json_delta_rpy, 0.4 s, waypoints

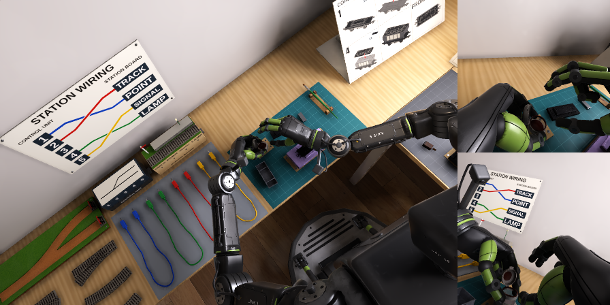R 508 55 834, 53 59 -61, 64 20 75, 50, tips 15 15 124, 23 79 126, 6 79 125, -10 40 67, -21 39 60. L 508 86 791, -14 -77 -62, -98 17 0, 13, tips 15 -27 124, 16 -65 125, 7 -45 63, -10 -43 56, -22 -42 51. Base. Camera 151 237 1825, 36 -4 -93, -51 -84 -16

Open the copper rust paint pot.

{"right": {"position": {"x": -0.6, "y": -4.6, "z": 8.4}, "rotation": {"roll": -1.6, "pitch": 0.3, "yaw": 2.0}, "thumb": {"thumb_x": -0.2, "thumb_y": -0.3, "thumb_z": 0.0}, "index": {"index_x": 0.0, "index_y": -0.1, "index_z": 0.0}, "middle": {"middle_x": 0.0, "middle_y": -1.0, "middle_z": 0.0}, "ring": {"ring_x": -0.1, "ring_y": 0.0, "ring_z": 0.1}, "little": {"little_x": 0.3, "little_y": 0.0, "little_z": 0.1}}, "left": {"position": {"x": -0.6, "y": 0.1, "z": -2.3}, "rotation": {"roll": 0.1, "pitch": 0.1, "yaw": -0.1}, "grip": 0.00, "thumb": {"thumb_x": 0.0, "thumb_y": -9.0, "thumb_z": -2.0}, "index": {"index_x": 1.0, "index_y": 9.0, "index_z": -2.0}, "middle": {"middle_x": 0.0, "middle_y": 0.0, "middle_z": -0.1}, "ring": {"ring_x": -0.1, "ring_y": -0.3, "ring_z": -0.3}, "little": {"little_x": 0.7, "little_y": 0.8, "little_z": 0.7}}}
